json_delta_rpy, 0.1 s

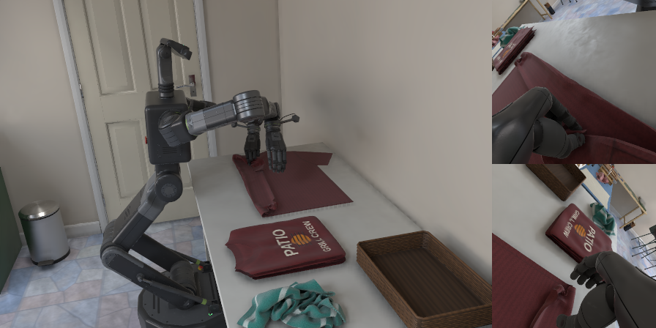R 414 -250 963, -9 0 -100, 1 -100 0, 56, tips 15 11 125, 21 82 125, 4 82 126, -13 82 122, -28 85 109. L 370 166 824, 0 0 -100, 36 93 0, 0, tips 15 -36 125, 17 -51 125, 6 -44 64, -10 -41 57, -22 -41 52. Base. Camera 22 -1891 1667, 15 91 -38, 98 -18 -7

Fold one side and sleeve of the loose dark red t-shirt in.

{"left": {"position": {"x": 0.3, "y": 0.2, "z": 3.0}, "rotation": {"roll": 0.0, "pitch": 0.3, "yaw": 0.2}}}
